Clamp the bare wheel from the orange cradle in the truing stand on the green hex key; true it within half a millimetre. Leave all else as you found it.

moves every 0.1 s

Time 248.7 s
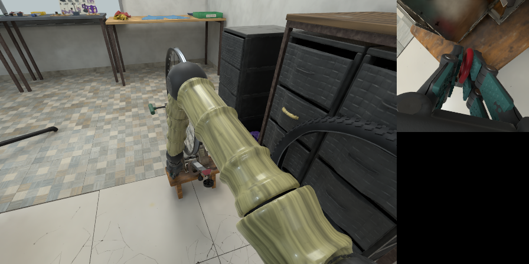C536 R465715439490596528572526436012e492550378 E467536

hold
R501500500
hold
hold
R501499499500500499540
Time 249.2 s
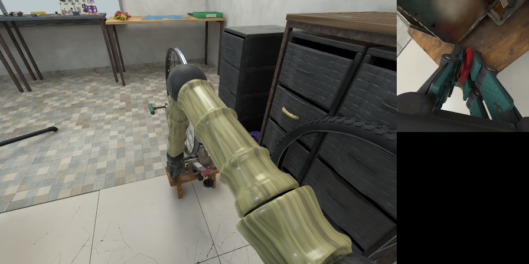C536 R466716439490596528572526436012e492551378 E467536

R503498497500500500540
R505498495500500500540
R507498494500500500540
R506498494500500500540
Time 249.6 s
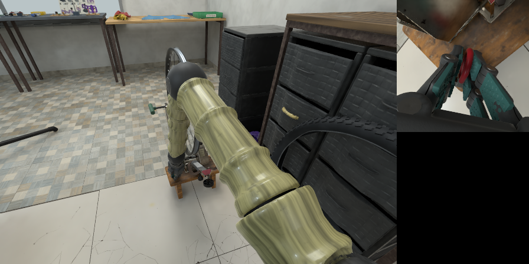C536 R468715437490596528573526436014e492549377 E467536

R507497494500500500540
R507497494500500500534
R505495495
R500488496
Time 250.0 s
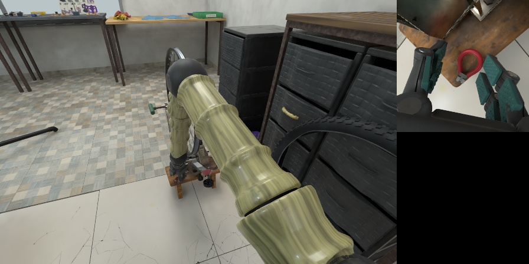C536 R470714434490595528572526436056e492547377 E467536

R495480496
R487471496
R481467494
R473463499
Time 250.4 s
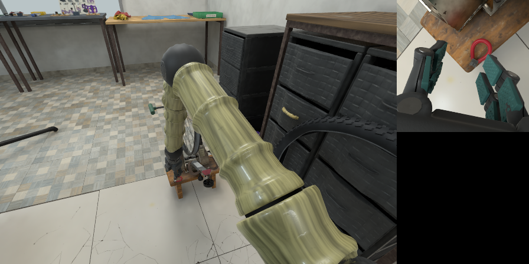C536 R464701432490595528572526436056e490537373 E467536

R469460505
R469459510
R473460512e505479493
R482468510
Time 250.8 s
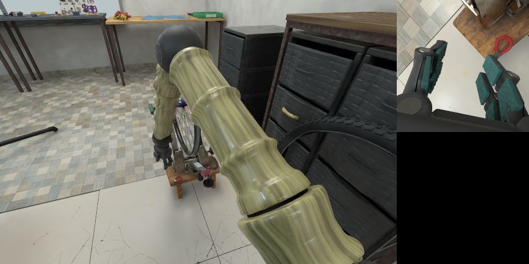C536 R452684437490595528572526436056e489527368 E467536

R490479506
R495489504
hold
hold
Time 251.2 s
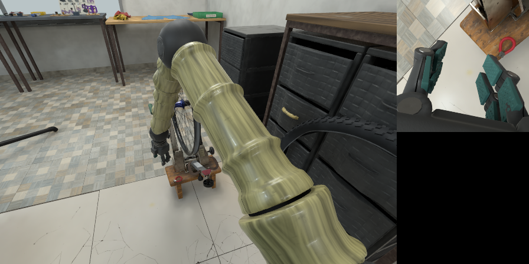C536 R450680438490596528572526436056e491523367 E467536

hold
hold
hold
hold
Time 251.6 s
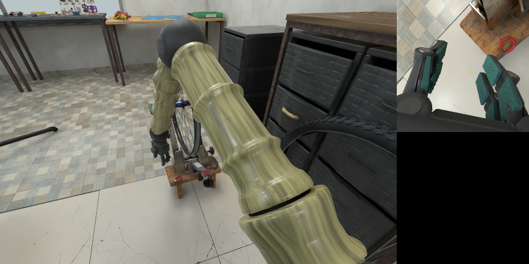C536 R450680438490596528572526436056e491523367 E467536

hold
hold
hold
